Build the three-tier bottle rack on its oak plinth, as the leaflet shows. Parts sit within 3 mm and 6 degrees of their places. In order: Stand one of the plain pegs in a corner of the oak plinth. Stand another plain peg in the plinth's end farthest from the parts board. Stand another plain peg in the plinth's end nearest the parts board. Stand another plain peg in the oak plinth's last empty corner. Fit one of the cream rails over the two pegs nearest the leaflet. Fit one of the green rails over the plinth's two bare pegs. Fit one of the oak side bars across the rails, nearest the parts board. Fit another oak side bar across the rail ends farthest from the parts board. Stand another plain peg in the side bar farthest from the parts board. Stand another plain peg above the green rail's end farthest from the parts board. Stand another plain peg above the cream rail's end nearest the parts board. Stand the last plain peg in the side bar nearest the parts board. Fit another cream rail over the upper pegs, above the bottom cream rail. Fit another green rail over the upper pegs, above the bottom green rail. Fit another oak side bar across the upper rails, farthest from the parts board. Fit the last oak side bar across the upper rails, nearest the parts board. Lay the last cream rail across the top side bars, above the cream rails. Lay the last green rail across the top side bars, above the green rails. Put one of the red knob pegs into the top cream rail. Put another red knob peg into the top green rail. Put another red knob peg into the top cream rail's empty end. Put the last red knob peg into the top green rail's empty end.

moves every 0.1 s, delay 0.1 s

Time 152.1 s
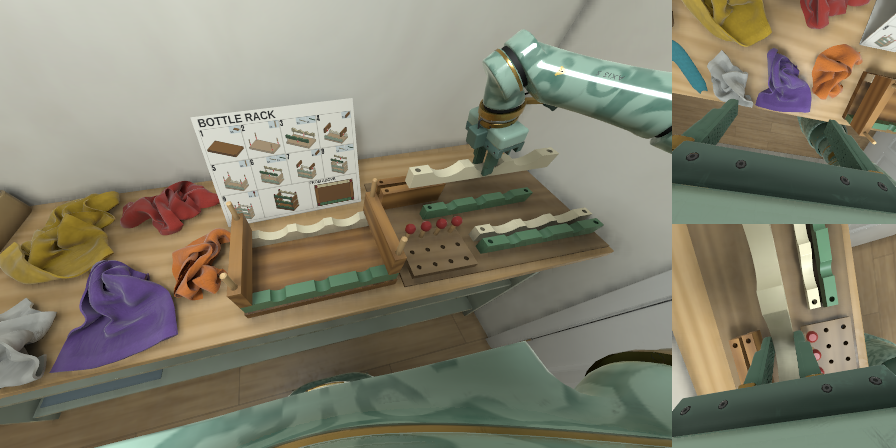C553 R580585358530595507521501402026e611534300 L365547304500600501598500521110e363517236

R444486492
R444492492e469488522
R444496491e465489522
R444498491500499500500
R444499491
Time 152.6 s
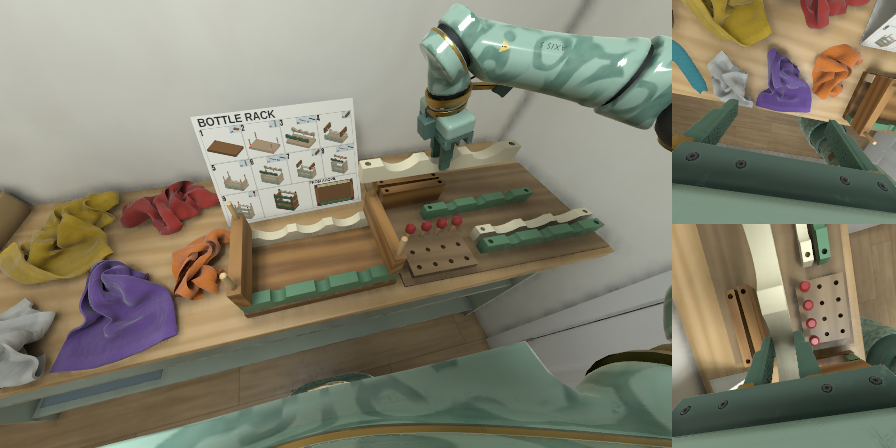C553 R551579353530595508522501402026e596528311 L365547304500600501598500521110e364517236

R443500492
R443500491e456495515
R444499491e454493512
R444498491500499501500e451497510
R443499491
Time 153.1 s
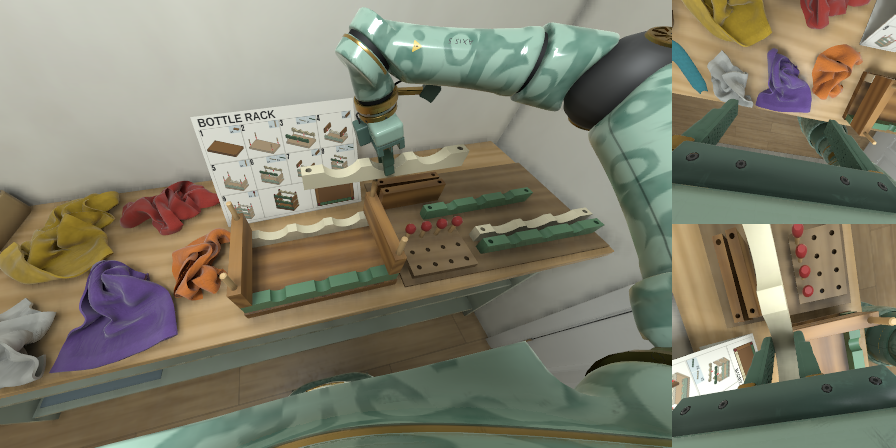C553 R521579349530595508522501403026e572526320 L365547304500600501598500521110e364517236

R444500492
R445499492500499500500
R446499491
R452502492
R460506494
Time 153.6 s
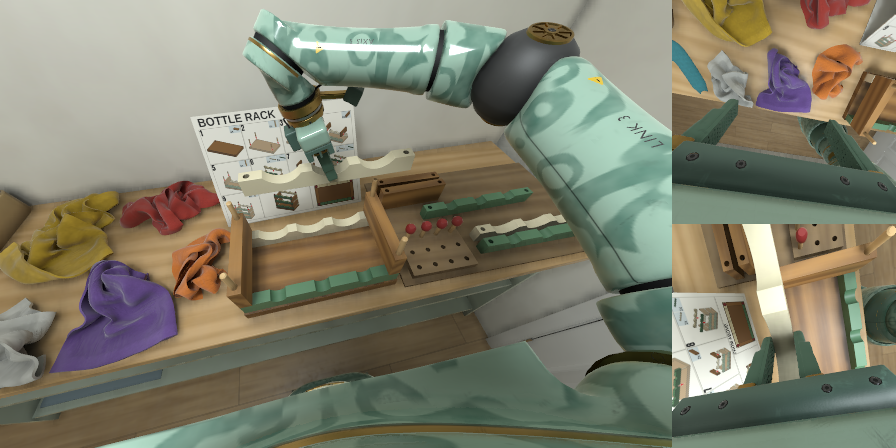C553 R492579345530595508523500403026e544526321 L365547304500600501598500521110e364517236

R476511497
R490513498
R498509500
hold
hold
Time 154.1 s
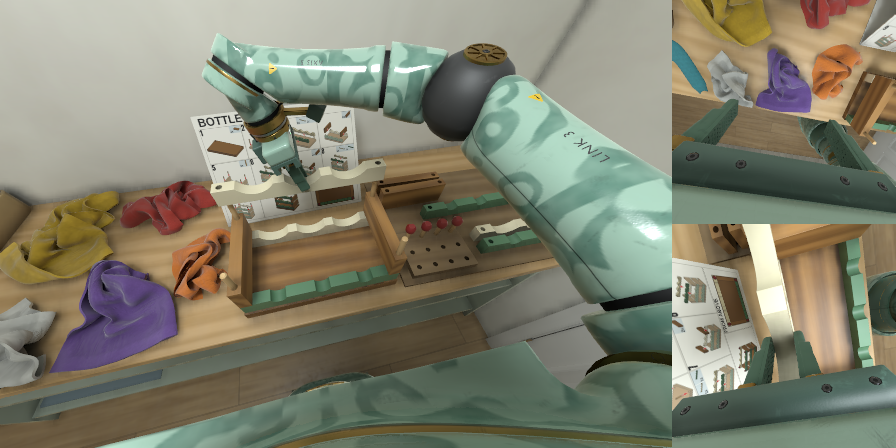C553 R480584343530595508524501403026e533530319 L365547304500600501598500521110e364517236

hold
hold
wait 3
R501500499
R502502499499500500500
R502505499
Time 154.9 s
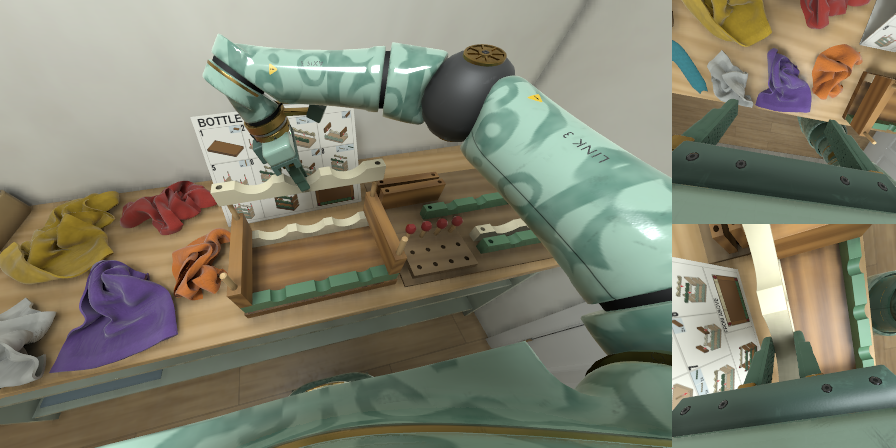C553 R480584344530595508524501403026e533530319 L365547304500600501598500521110e364517236

R501507500
R500510500
R500512499
R500514499
R500514499
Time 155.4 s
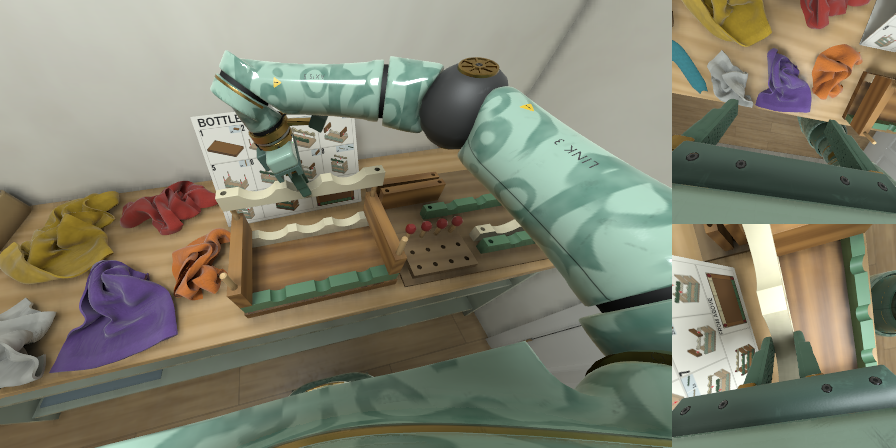C553 R480589344530595507524500403026e533533319 L365547304500600501598500521110e364517236

R500514500
R500515499
R500513499
R500511499
R501506499
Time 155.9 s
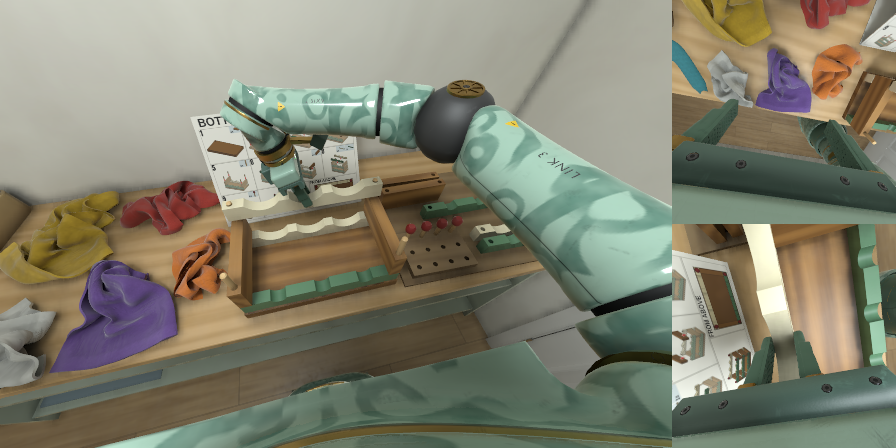C553 R480597344530595507524500403026e533539319 L365547304500600501598500521110e364517236

hold
hold
hold
hold
R501501500500500500516
hold
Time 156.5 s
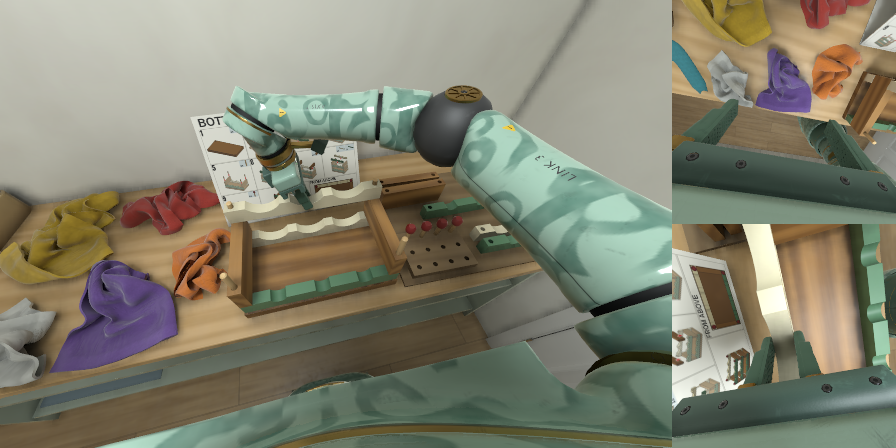C553 R480598344530595508524501403026e533540319 L365547304500600501598500521110e364517236

hold
R500499499
R500494499
R500486500
R502477500
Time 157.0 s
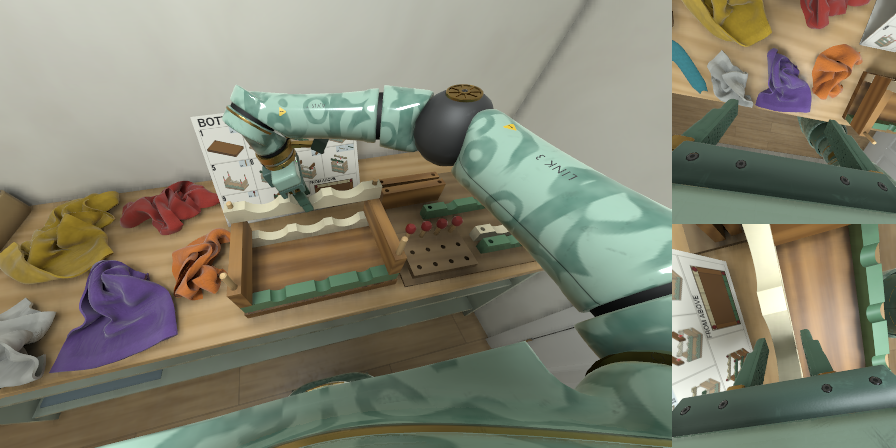C553 R480597343530595508524500403042e533540319 L365547304500600501598500521110e364517236

R505469501
R517470503500500500496
R535479508
R548488511e547494507
R554492512e550497505
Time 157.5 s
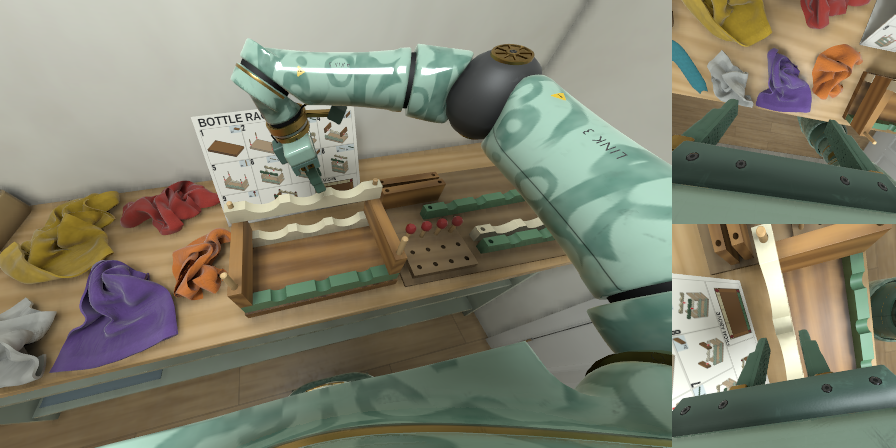C553 R491585346529595508524501403038e541531321 L365547304500600501598499521110e364517236

R553494512
R553495512
R554497512
R554499512
R553504512
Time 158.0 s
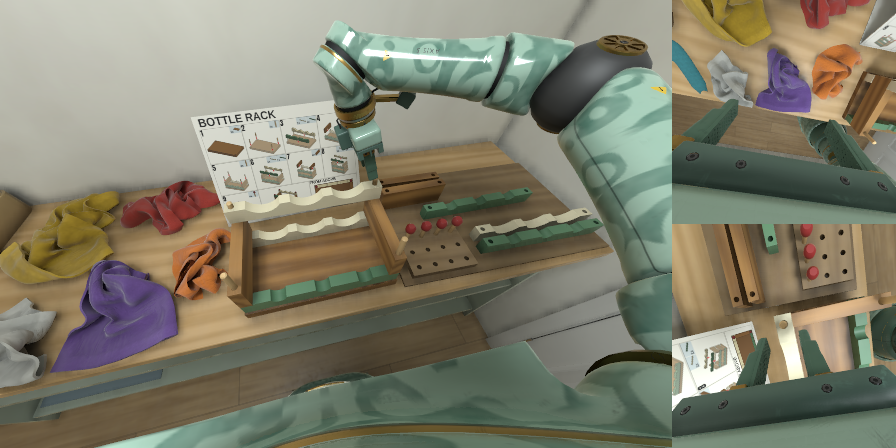C553 R519582352529595508524500403038e567529321 L365547304500600501598499521110e364517236

R551510511
R550516511
R549519511
R549521510
R549522510
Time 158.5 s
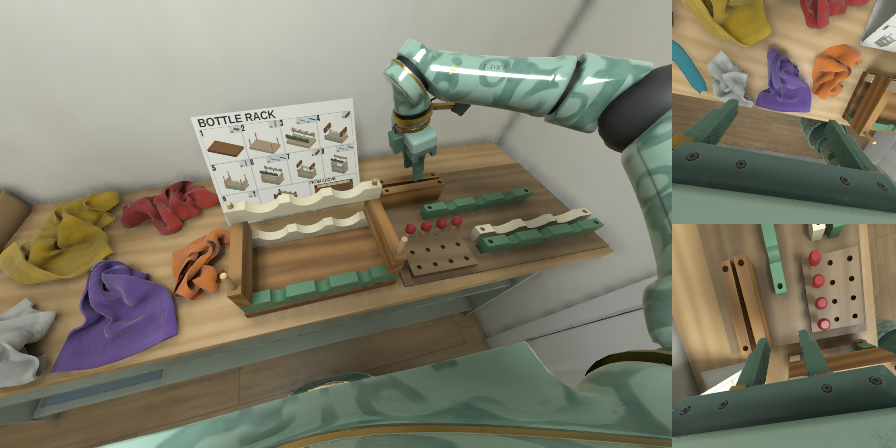C553 R546590358529595507524500403038e588532316 L365547304500600501598500521110e364517236

R548522510
R548521511
R548521511
R548521511501500500500
R548521510
